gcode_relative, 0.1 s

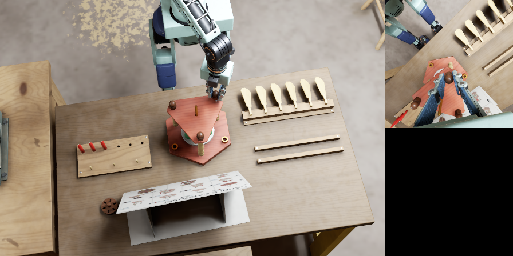R 437 41 202, 0 -2 -100, 43 90 -2, 23. Base. Camera 1286 -96 1747, -43 2 -90, 14 99 -4

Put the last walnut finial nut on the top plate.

G91 G1 X0.0 Y0.0 Z0.0 A0.0 B0.0 C0.0 S1.2
